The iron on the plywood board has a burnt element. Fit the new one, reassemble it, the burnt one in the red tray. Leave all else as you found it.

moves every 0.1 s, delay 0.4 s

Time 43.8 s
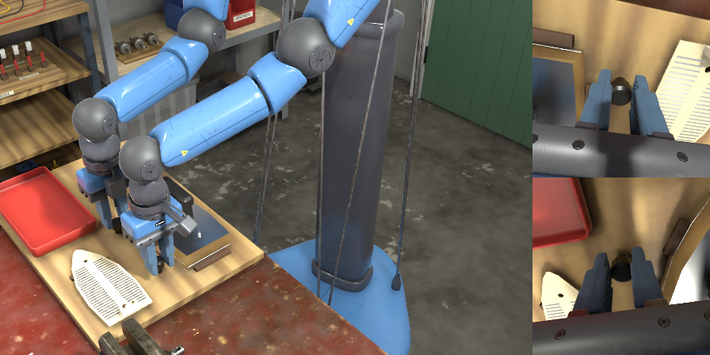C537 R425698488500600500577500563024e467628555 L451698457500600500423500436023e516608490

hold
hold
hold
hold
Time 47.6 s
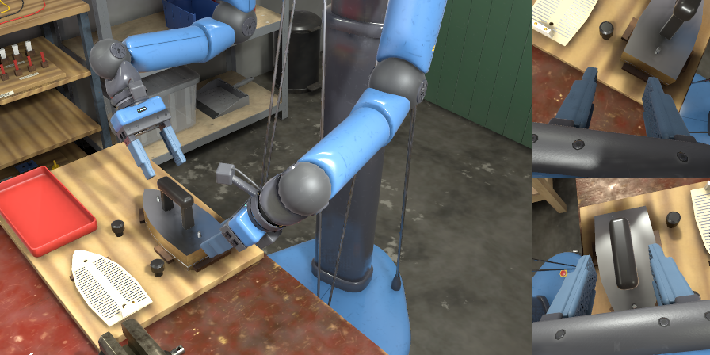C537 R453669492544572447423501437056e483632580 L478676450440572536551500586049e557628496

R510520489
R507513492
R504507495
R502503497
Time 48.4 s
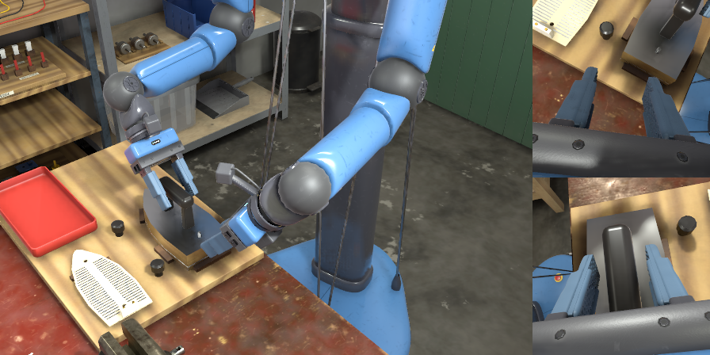C537 R459683484545572447424500435050e482632578 L478676450440572535551500586049e557628496

R500500500500500500460
R500500500500500500460
hold
hold
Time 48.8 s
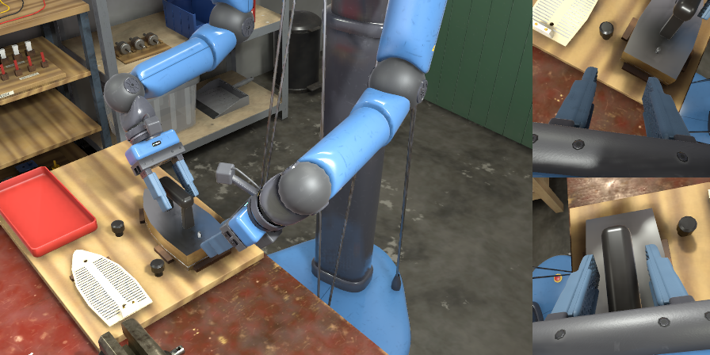C537 R459683484545572447424500435048e482632578 L478676450440572535551500586049e557628496

R500499500
R500493500
R501487500
R501481500
R500477500
R500477501
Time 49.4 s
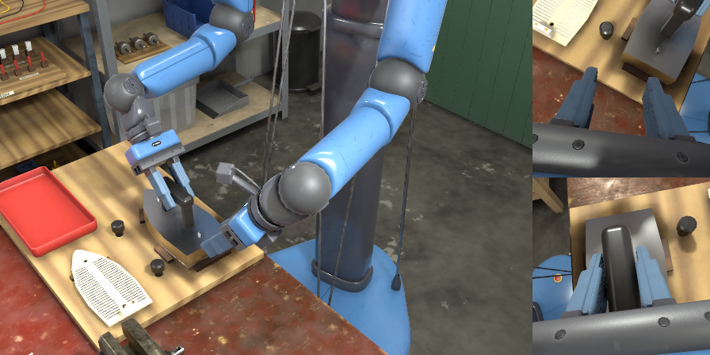C537 R459683484545572447424500435032e482632578 L478676450440572535551500586049e557628496

R500481500
R500489500
hold
hold
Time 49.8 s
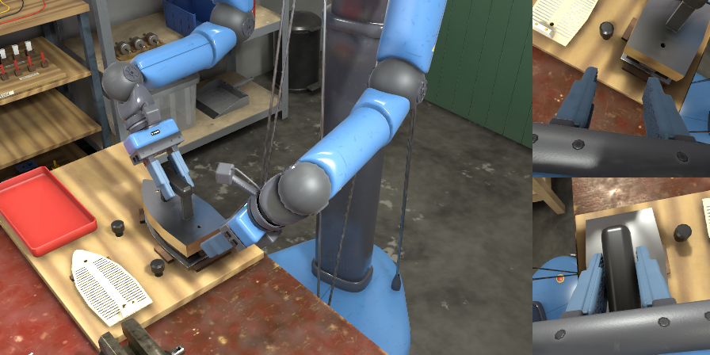C537 R459676484545572447424500435032e482632578 L478676450440572536551500586049e557628496

hold
R492499509500502500500
R483499519501504500500
R474499528501506500500
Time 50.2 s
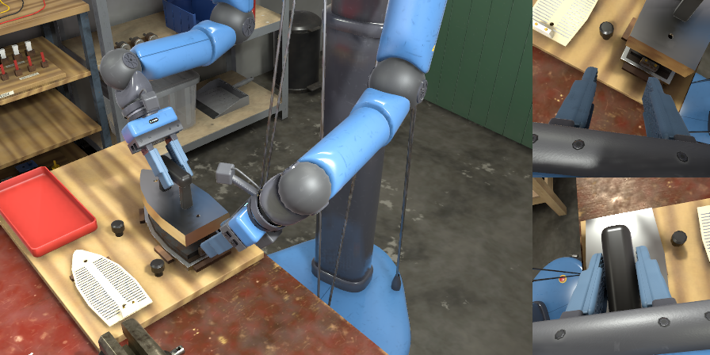C537 R459671484545572447424500435032e482632578 L478676450440572536551500586049e557628496

R468499535500508501500
R466500539500509501500
R465500540501509500500
R464500540501509500500
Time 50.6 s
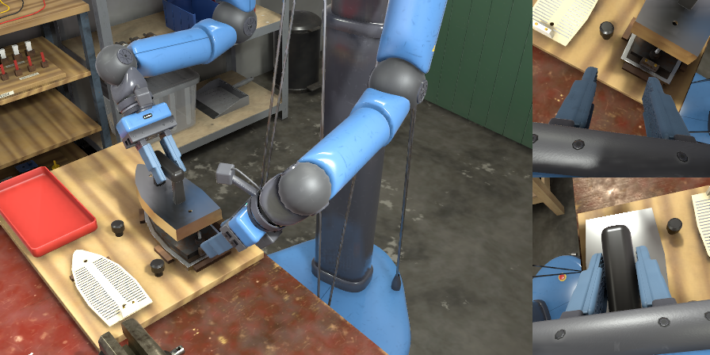C537 R454671490543572446421500439032e483632580 L478676450440572536551500586049e557628496

R463500540500509501500
R463500540500509500500
R464501540500509500500 L499500502
R467508537500508500500 L495502511500503499500
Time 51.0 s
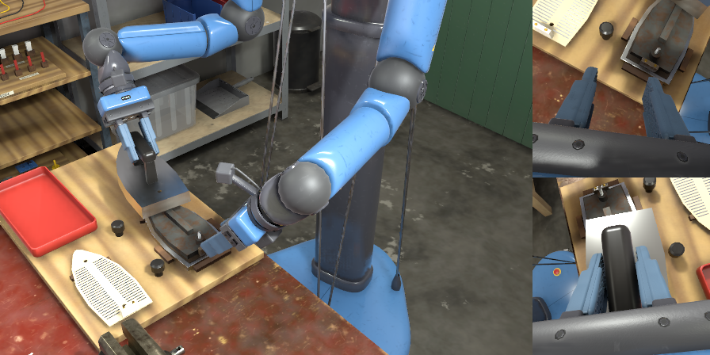C537 R439671507535573441413500450032e488632582 L478676450440572535551500586049e557628496

R472517531500507500500 L490504521499507499497
R482525519500504500500 L484507532499511499500
R493529508 L479508540499513499500
R499523502 L478509542500514500500
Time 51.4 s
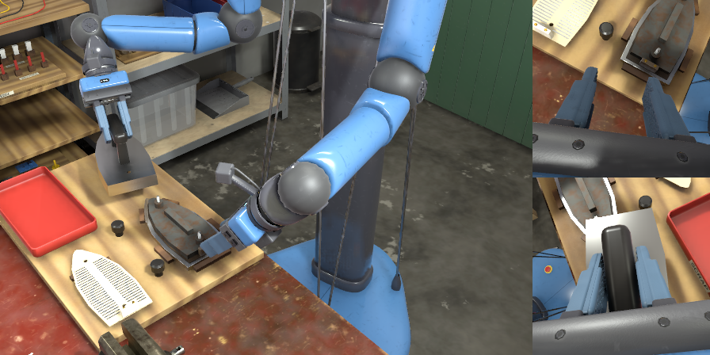C537 R423672524526572436407500462032e487632580 L477676451441572536552500586049e557628496

R500514500 L479508541500514500500
R500507500 L483506534500512500500
R501503500500500500520 L487504525500509501500
R501501500 L494502514501505501500
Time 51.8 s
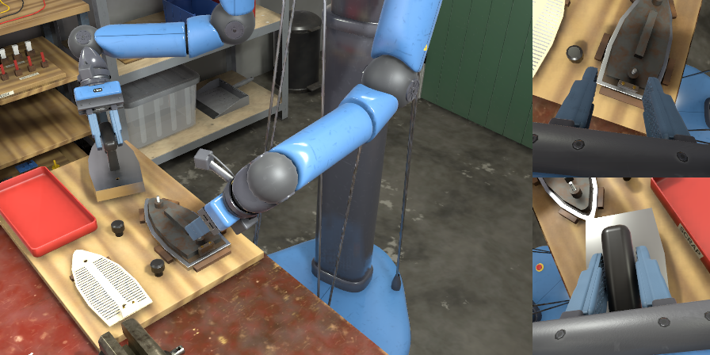C537 R417683531523572434406500467032e483632579 L470679466449574544566500575046e554628499

hold
L500500500500500500497
L500500499
hold
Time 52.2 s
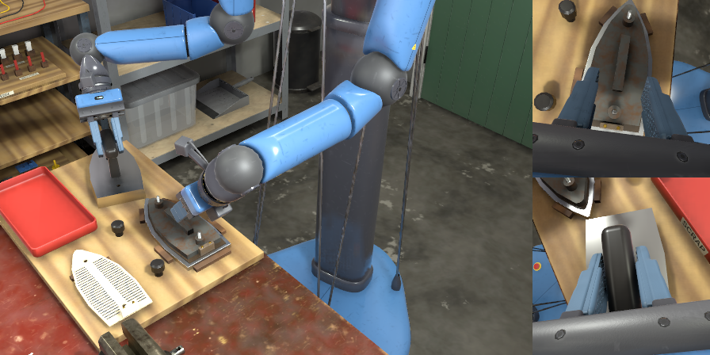C537 R417686531523572434406500467032e482632578 L463682480456573552577501564046e549627500

hold
hold
hold
hold
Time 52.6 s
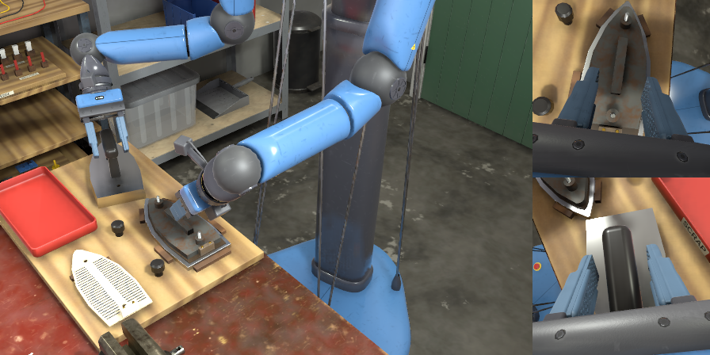C537 R417686531523572435406500467052e482632578 L463682480457573552577500563046e549627500

R501489498 L495507506500500500493
R501478497 L490516513500500500484
R502474496 L486521517
R501476496 L485522517
R501486497 L488519514
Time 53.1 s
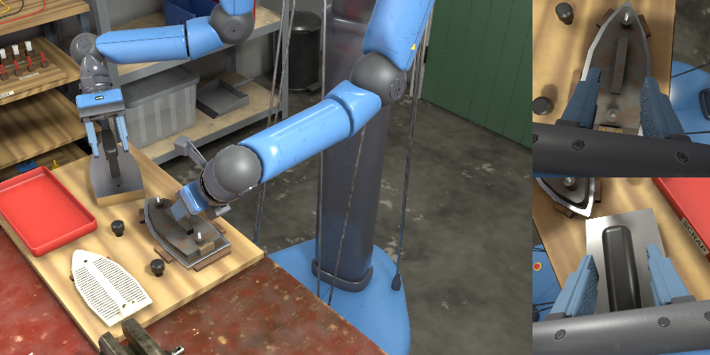C537 R417685531523572435406500467052e482632578 L462682480457573552577500563037e549627500

R500495499 L493513510
L496507505
L498504502
hold
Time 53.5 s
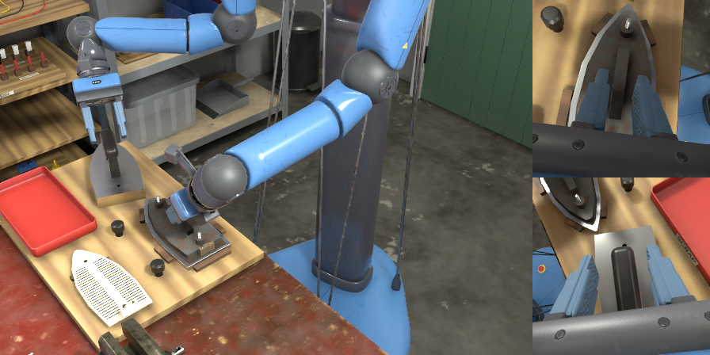C537 R418675529523572435406500467052e483632579 L456692487457573553577500563027e546626500

hold
L500499500500500500473
hold
hold
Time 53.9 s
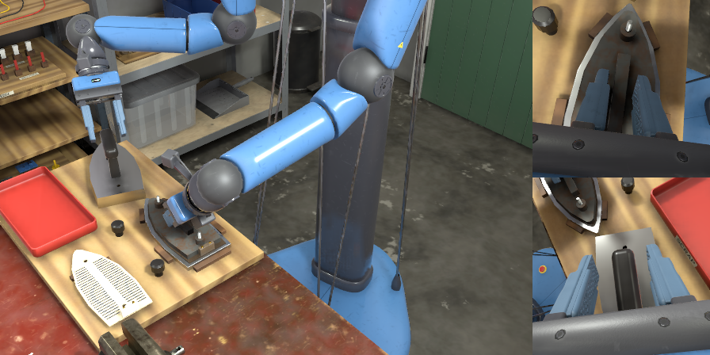C537 R418675529523572435406500467052e483632579 L455695489457573552577500563027e544626500

hold
hold
hold
L500499501
L500494501
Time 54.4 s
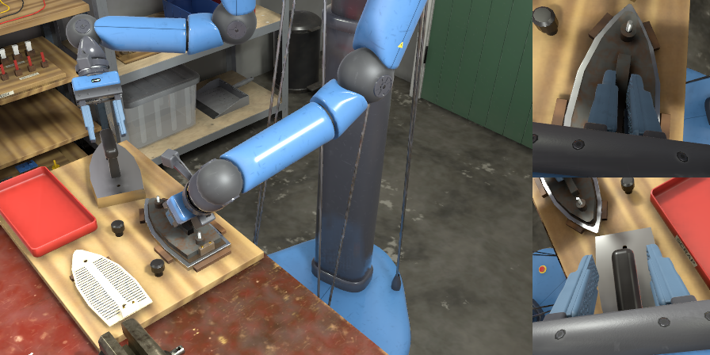C537 R418675529523572435406500467052e483632579 L455695489457573552577500563013e544626500

L500487500
L499478500
L500474500
L501474500
L501478499
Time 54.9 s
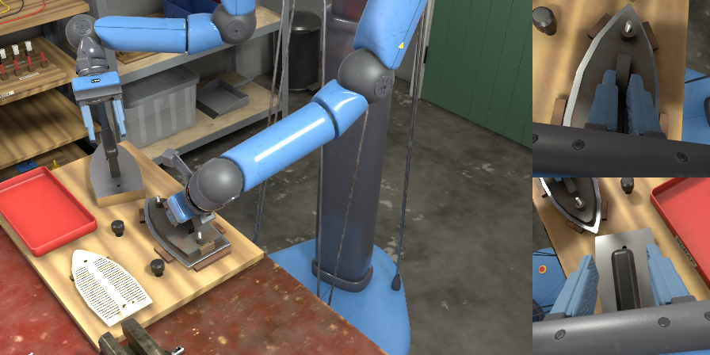C537 R417675529523572435406500467052e483632579 L455694490457574552577500563013e544626500

L500486499
hold
hold
hold
